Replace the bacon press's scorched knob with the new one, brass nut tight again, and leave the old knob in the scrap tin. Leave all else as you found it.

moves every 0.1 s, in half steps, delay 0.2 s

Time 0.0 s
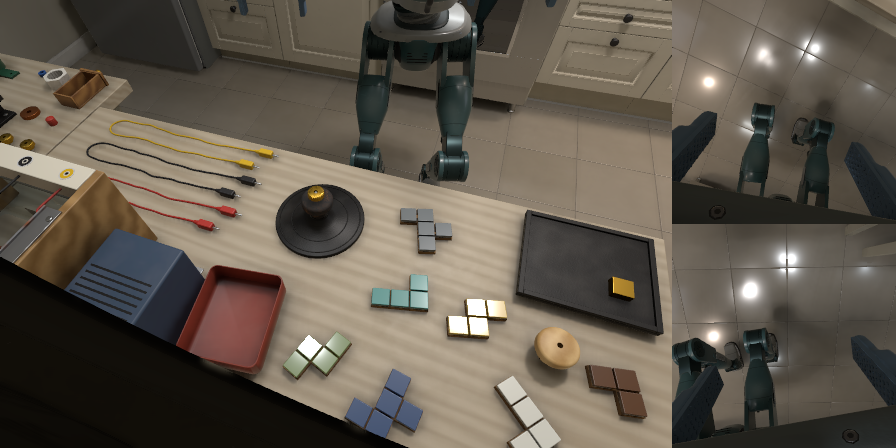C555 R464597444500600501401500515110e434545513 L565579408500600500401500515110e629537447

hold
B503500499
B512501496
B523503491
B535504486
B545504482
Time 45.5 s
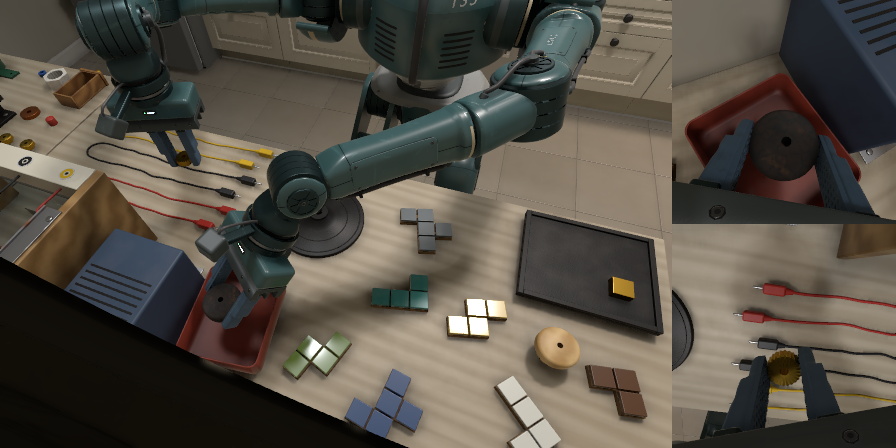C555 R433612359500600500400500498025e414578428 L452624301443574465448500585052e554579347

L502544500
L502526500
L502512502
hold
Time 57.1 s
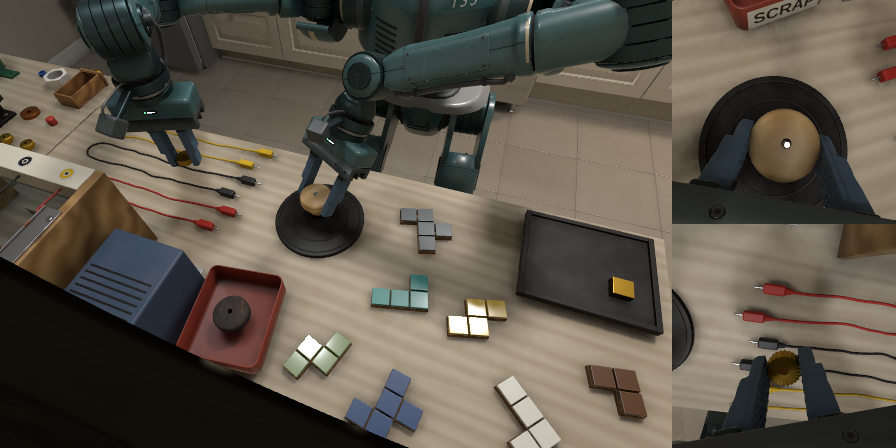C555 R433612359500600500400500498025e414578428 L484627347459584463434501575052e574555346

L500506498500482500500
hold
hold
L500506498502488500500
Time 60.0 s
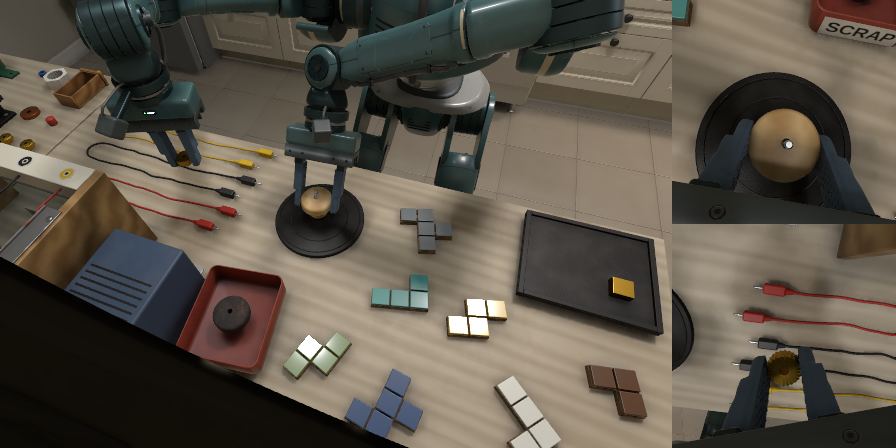C555 R433612359500600500400500498025e414579428 L484629346484584448404500529052e559554353

hold
hold
L502490506
L505476516
L514456527
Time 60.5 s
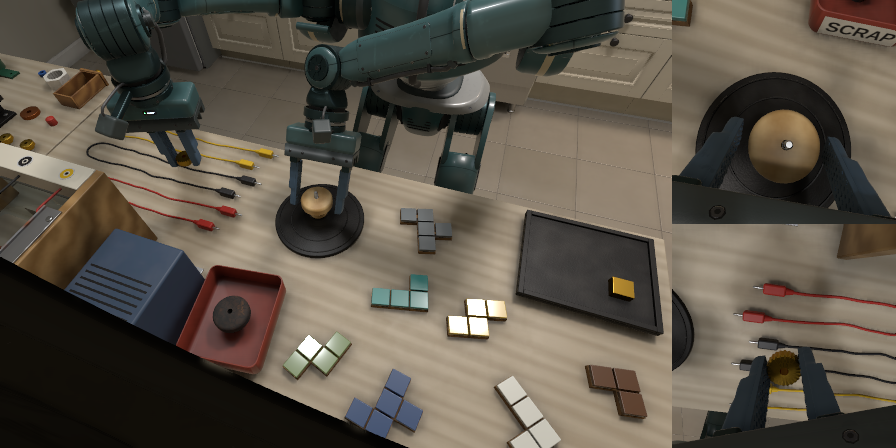C555 R433612359500600500400500498025e414578428 L484629346484584448404500529068e559554353

R504500500 L522442531
R520500497500496500500 L541446512
R540500492500488502500 L559462487
R571500486500478502500 L576482460
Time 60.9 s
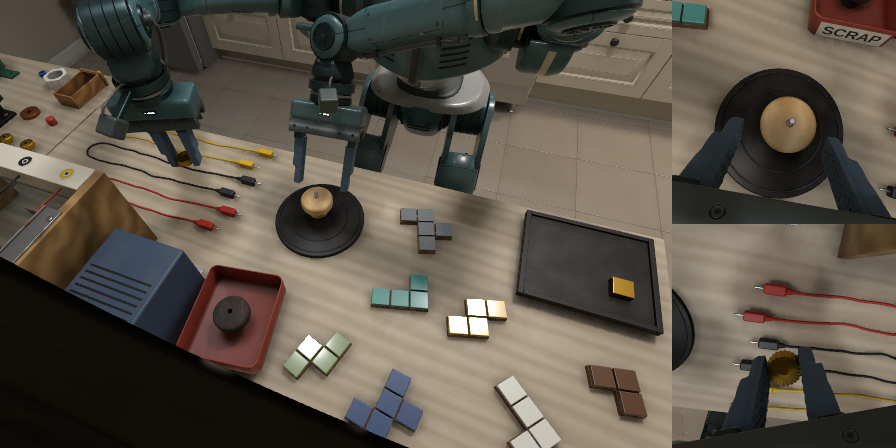C555 R434612359500600500400500498025e414579428 L488619352484584448404500529068e562549355

R597500480500470500500 L581496445
R611502478500466500500 L584504437e595500476
R613502477500466500500 L584506437
R613500479500466500500 L584504437
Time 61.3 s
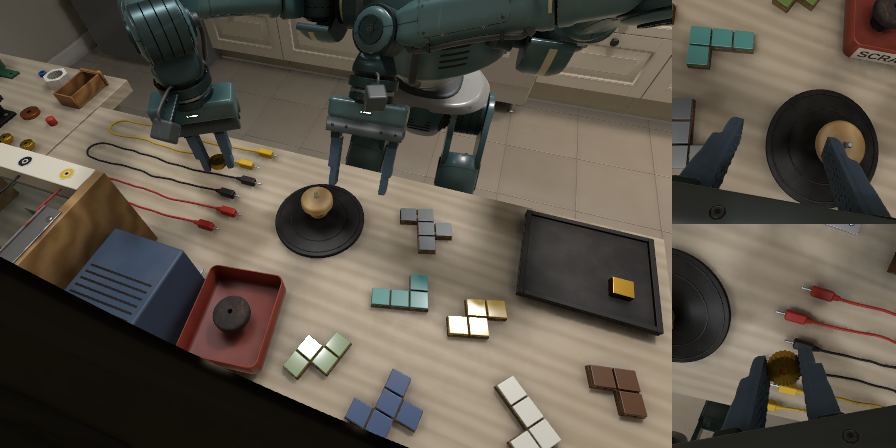C555 R450612355499600500402499481025e417578421 L504616343484584448404500529068e579546351

R611502479500466498500 L584504437
R603514480500468498500e545494441 L583504439
R587526481500472500500 L577504443498500498500
R557532487500480500500 L558502457e562512506
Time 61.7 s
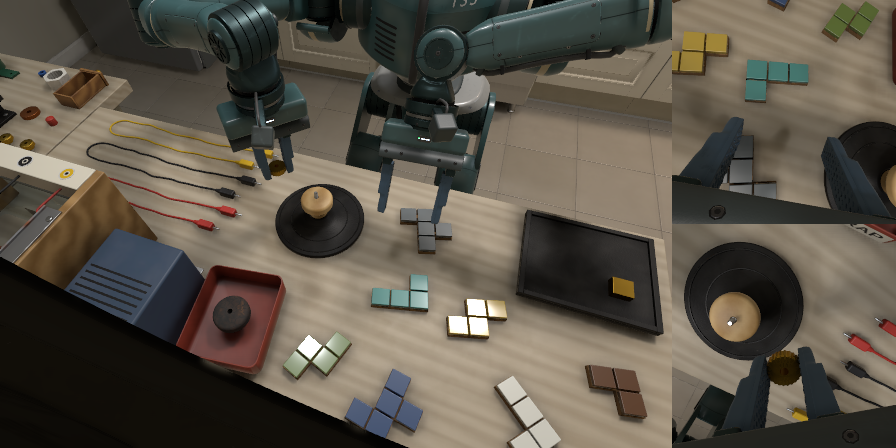C555 R474613351500600500410500457025e425576408 L522617330484584448404500529068e600549347

R532532494500486500500 L538502472e541506508
R512522499500492498500 L517500487
hold
L500500500500498500500
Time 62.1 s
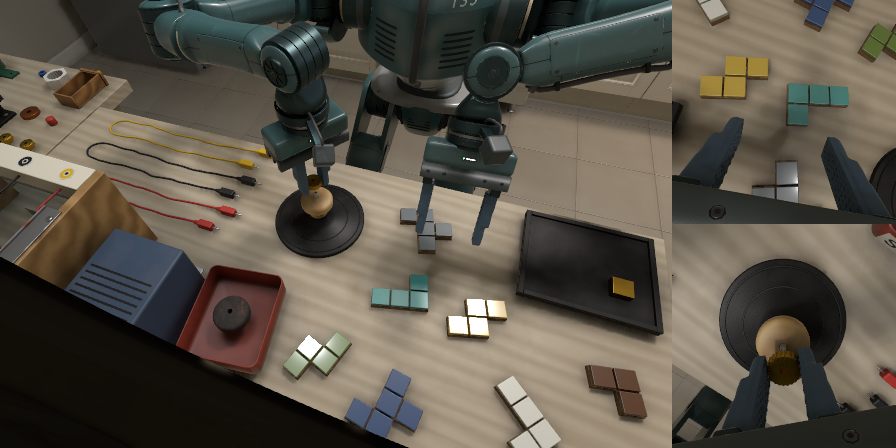C555 R485620349499600500417500445025e431577400 L533618322484584448404500529068e615552348

hold
hold
R500506498
R500512496
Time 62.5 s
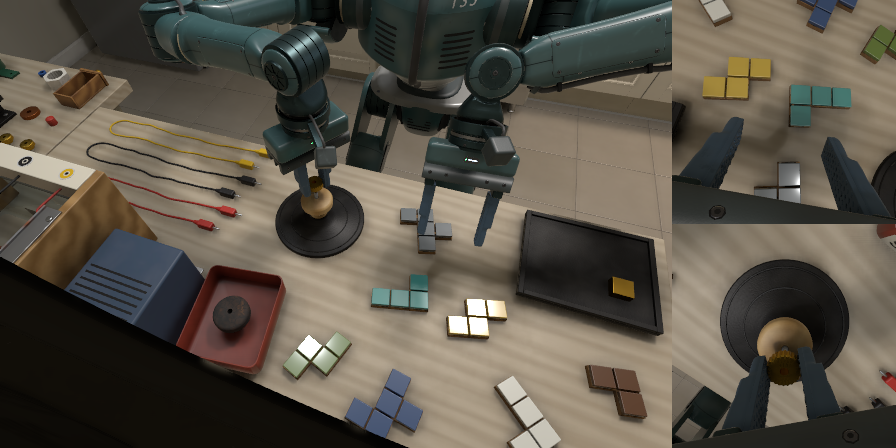C555 R485620349500600500417500444025e431578400 L534617322485584448404500529068e615552349

R500516496
R500516498
R500514500
R500512500
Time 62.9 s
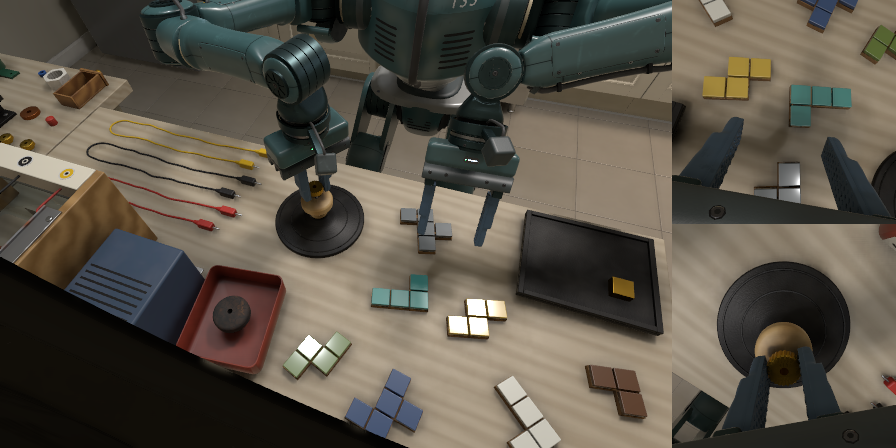C555 R485622349500600500417500444025e431579400 L534618322485584448404500529068e615552349

R500508500
hold
hold
R498504500500522500500
R498504500500550500500
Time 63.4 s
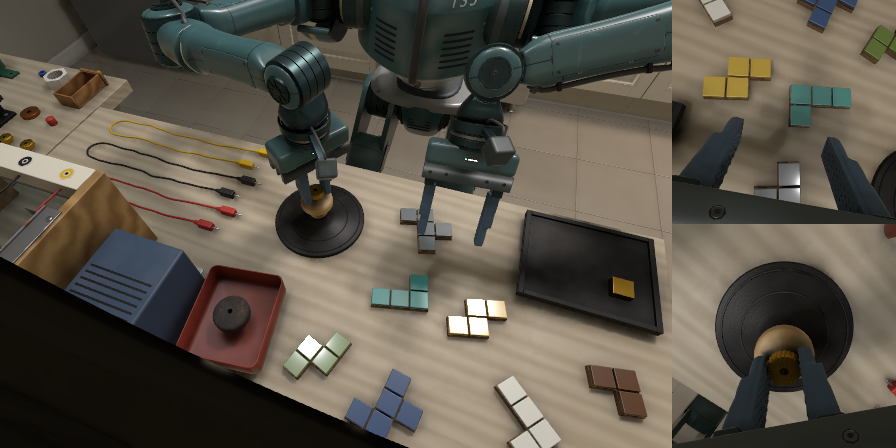C555 R485624349500600500417500444025e431580400 L534617322485584448404500529068e615552349

R498504500500578500500
R500504500500596500500
R500504500502606500500
R500504500502608500500e500488502
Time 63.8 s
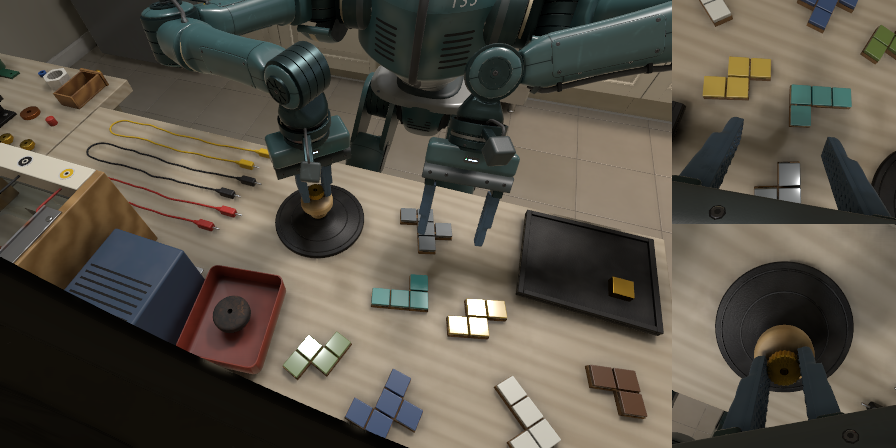C555 R485624349500600500404500473025e431580400 L534618322485584448404500529068e615552349

R500504500500608500500
R500504500500610498500
R502504500500610498500
R502504500500608498500
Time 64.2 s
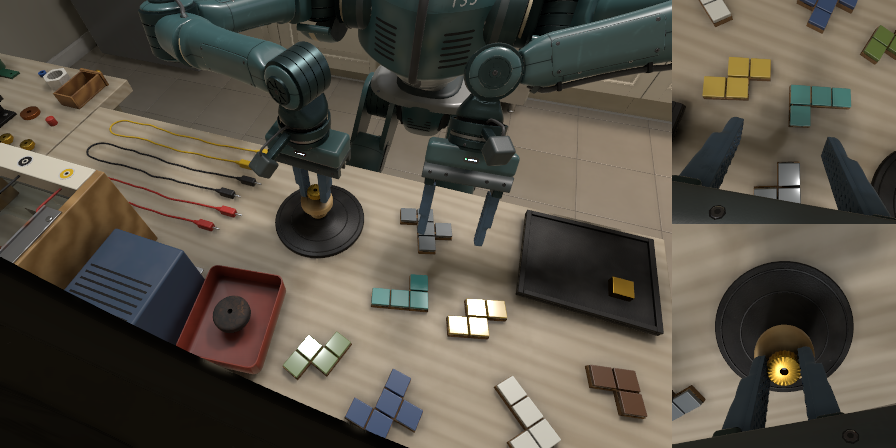C555 R485624349500600500412499548025e431578400 L534617322485584448404500528068e615552349

R502504500500608498500e500486504
R502504500500608498500
R502504498500608498500
R502504498500610498500
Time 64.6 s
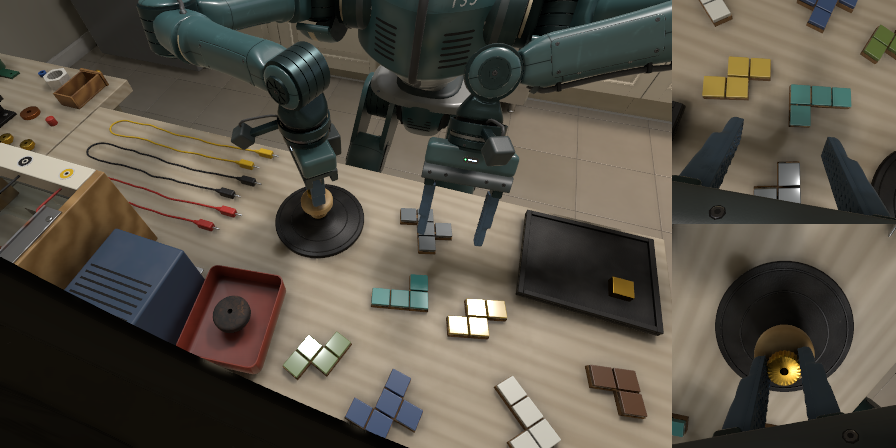C555 R485624349500600500472500596025e431576401 L534618322485584448404500529068e615552349

R502504498500610498500
R502504498500608498500
R502504498500608498500
R502504498500610498500e502482504
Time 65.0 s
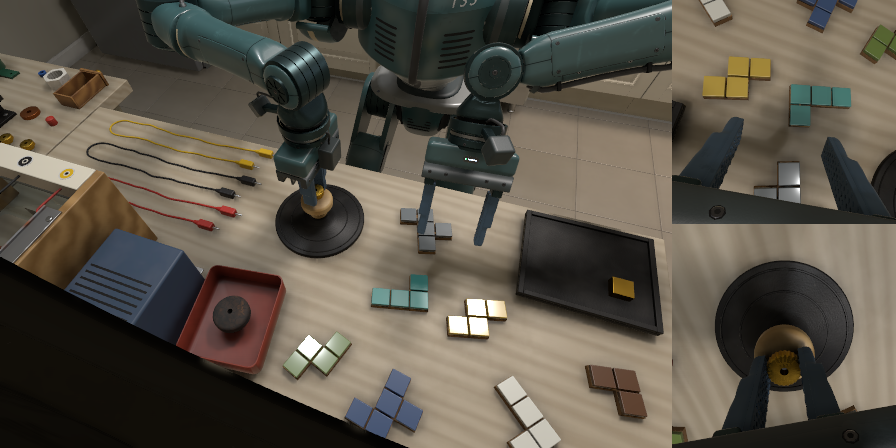C555 R485624349500600500549500587025e431574401 L534617322485584448404500529068e615552349

R502504496500610498500
R502504496500608498500
R502504496500608498500
R502504496500608498500
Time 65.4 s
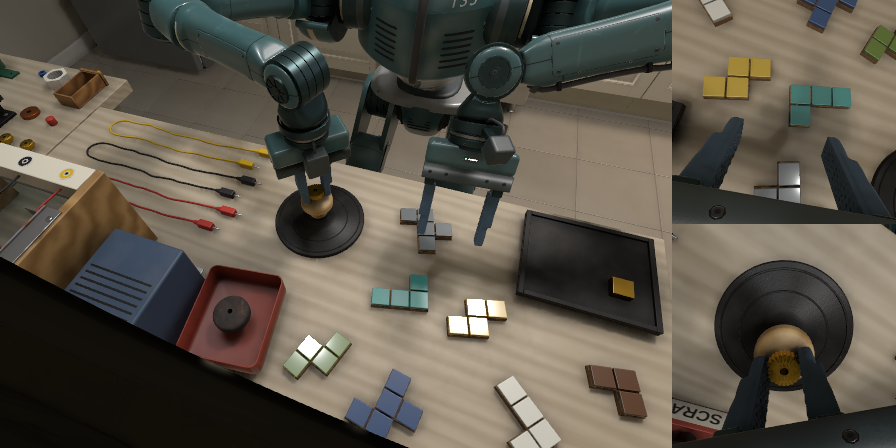C555 R485624349500600500596500527025e431571402 L534617322485584448404500529068e615552349

R502504496500608498500
R502504496498610498500
R500504496498610498500
R500504496500608498500e504482504
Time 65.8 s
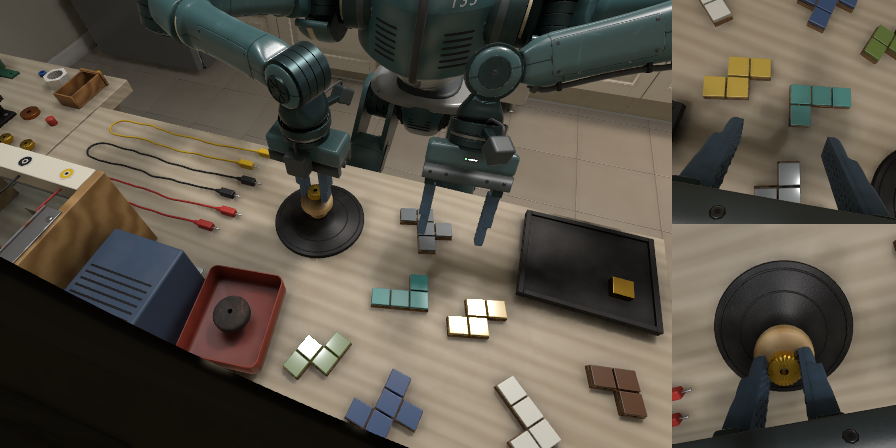C555 R485624349500600500588500452025e432568402 L534617322485584448404500529068e615552349

R500504496500608498500
R500504496500610498500
R500504498500610498500
R500504498500602498500
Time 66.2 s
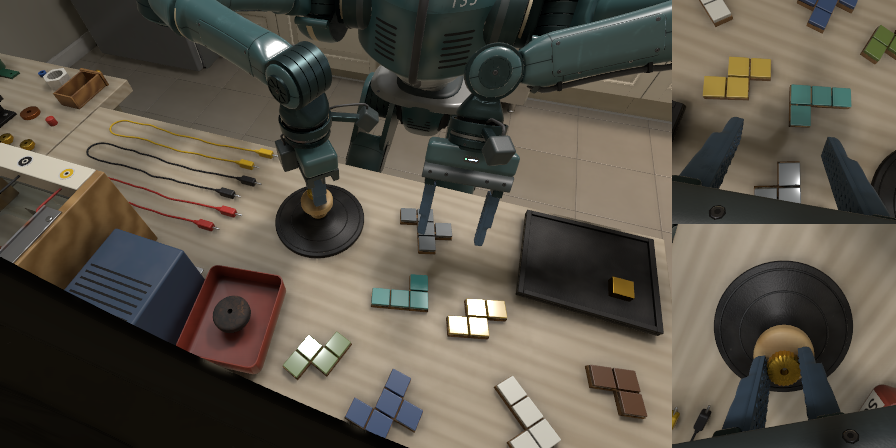C555 R485624349500600500528500404025e433565403 L534617322485584448404500529068e615552349

R500504498500564500500
R500502498500526500500
hold
hold
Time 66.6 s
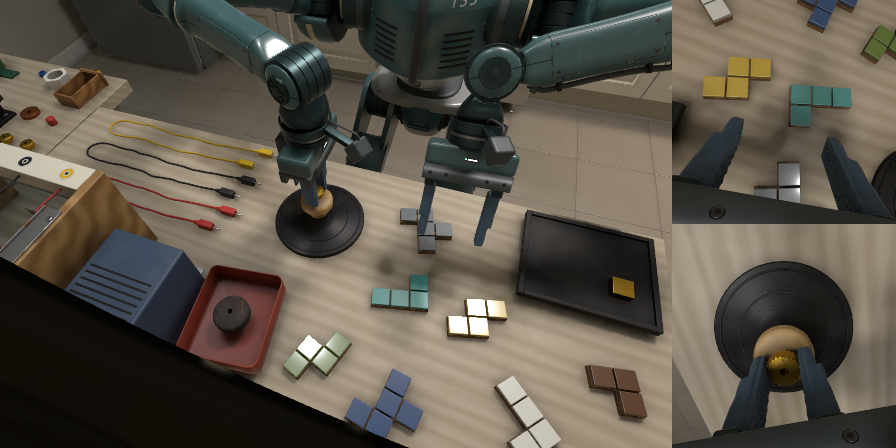C555 R485624349499600500463500407025e434562403 L534617322485584448404500529068e615552349

R500500500
hold
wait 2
R500502498500476500510
R500502498500450500500
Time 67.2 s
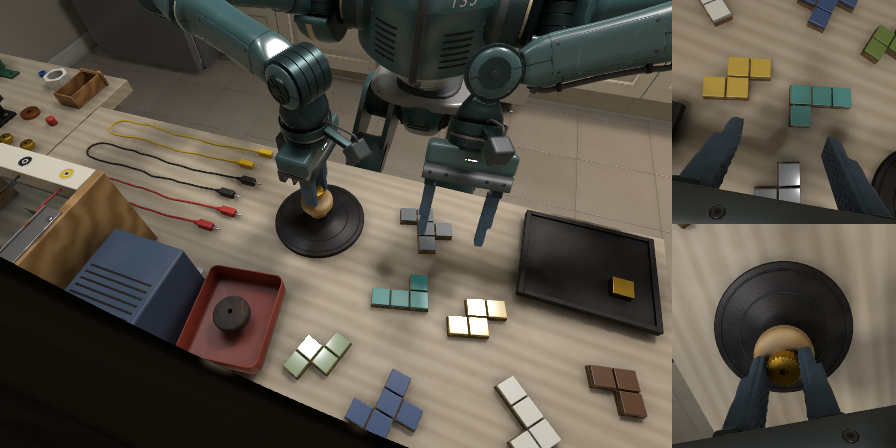C555 R485624349500600500460500408025e434562403 L534618322485584448404500529068e615552349

R500502500498422500500
R500500500498400500500
R500500500500390502500
R500500500500388502500
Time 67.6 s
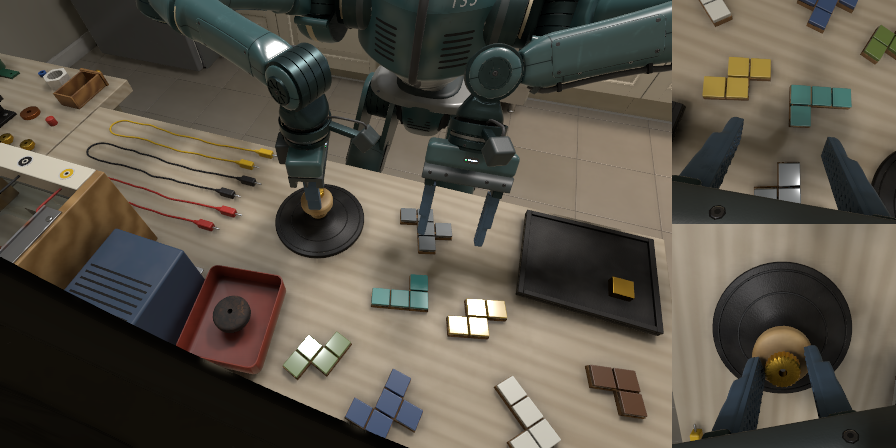C555 R485625349500600499502499400035e433564403 L534618322485584448404500529068e615552349

R500500500500386500500
R500500500500386500500e496514498
R500500500500388502500
R500500500498388502500
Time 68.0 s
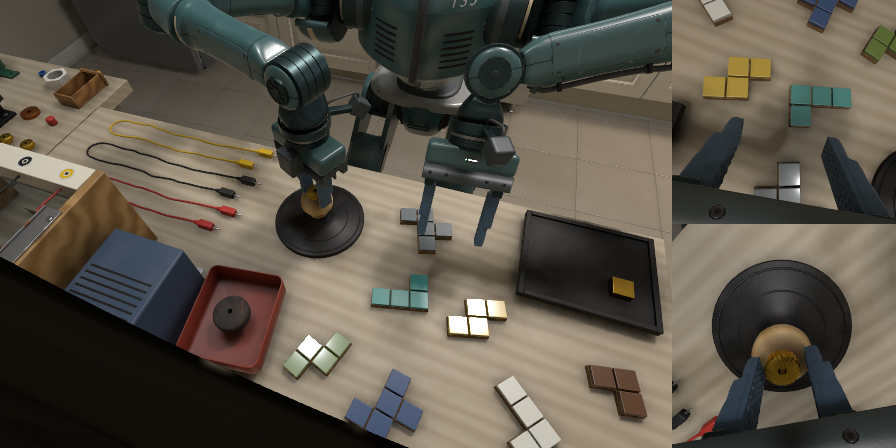C555 R485624349500600500575500434035e432568402 L534617322485584448404500529068e615552349

R500500500498388500500
R500498500500388500500
R500498500500386502500e500506498
R500500500500386502500
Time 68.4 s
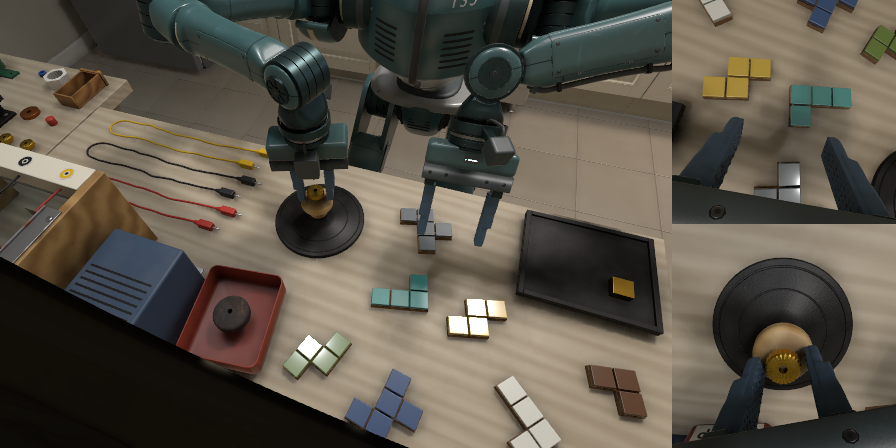C555 R485624349501600500600500510035e431571402 L534618322485584448404500529068e615552349

R500500500500388500500
R500500500500388500500
R500500500500388500500
R500500502500386500500
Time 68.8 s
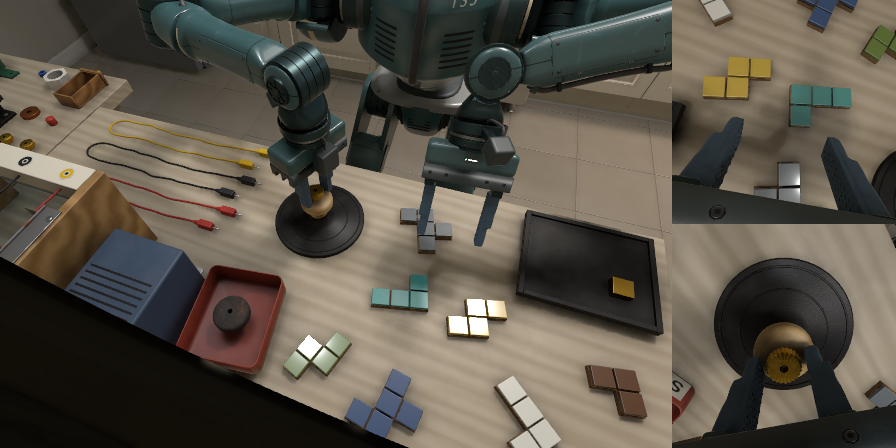C555 R485624349501600500560500580035e431574401 L534618322485584448404500529068e615552349

R500500500500386500500e500506498
R498498500498388502500
R500498500498388502500
R500500500500388500500
